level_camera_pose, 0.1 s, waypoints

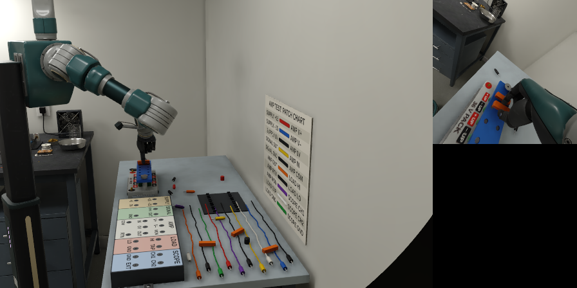R -310 521 1717, 0 100 -1, -17 1 99, 2, tips 15 35 124, 16 59 125, 7 45 63, -10 42 56, -22 41 51. Base. Camera 627, 0 26 97, 100 1 0
R423630679500600499483501599002t500500500i500500500m500500500r500500500l500500500 B500500500

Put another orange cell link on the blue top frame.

R423632679500600499483501599001t501510496i501490496 B500501500
